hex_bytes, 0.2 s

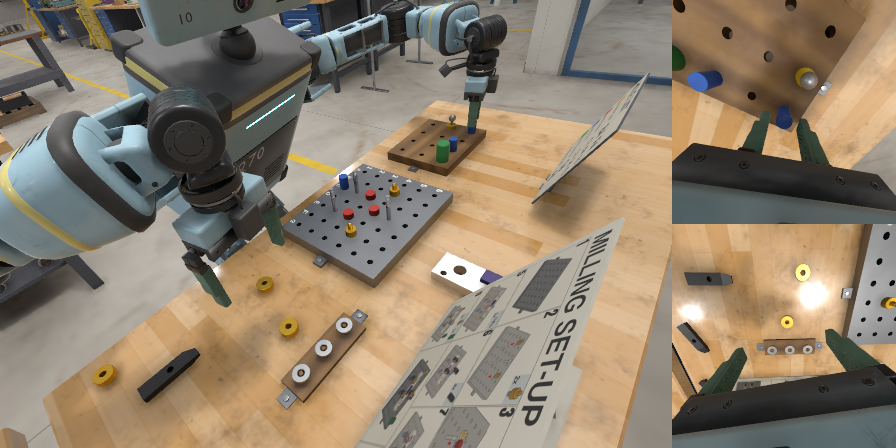R -172 337 319, 0 100 0, 50 0 87, 110. L 315 442 882, -1 100 1, 45 0 89, 38. Base. Camera 508, -10 65 75, 99 15 0

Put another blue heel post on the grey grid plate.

8008008008008008000007FE7FF8B3800800800A77800800800
